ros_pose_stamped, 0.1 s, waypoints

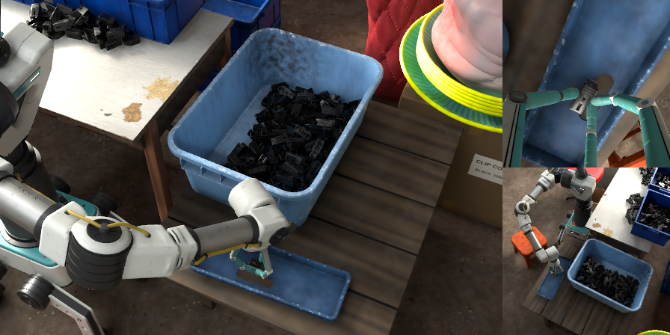R 666 53 32, 0 7 -100, -4 -100 -7, 16, tips 0 -18 197, 3 12 195, -3 12 195. Camera 997 -649 1329, -28 58 -76, 91 41 -2
pose: {position: {x: 0.6657, y: 0.0529, z: 0.0322}, orientation: {x: -0.999, y: 0.020, z: -0.001, w: 0.034}}
gripper: {position: 0.0156}
thumb: {thumb_x: 0.0000, thumb_y: -0.0181, thumb_z: 0.1971}
index: {index_x: 0.0033, index_y: 0.0118, index_z: 0.1952}
middle: {middle_x: -0.0033, middle_y: 0.0118, middle_z: 0.1953}

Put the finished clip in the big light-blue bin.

pose: {position: {x: 0.6636, y: 0.0551, z: 0.0992}, orientation: {x: -0.997, y: 0.023, z: -0.029, w: 0.063}}
gripper: {position: 0.0448}
thumb: {thumb_x: 0.0000, thumb_y: 0.0200, thumb_z: 0.1810}
index: {index_x: -0.0282, index_y: -0.0167, index_z: 0.1737}
middle: {middle_x: 0.0281, middle_y: -0.0167, middle_z: 0.1738}
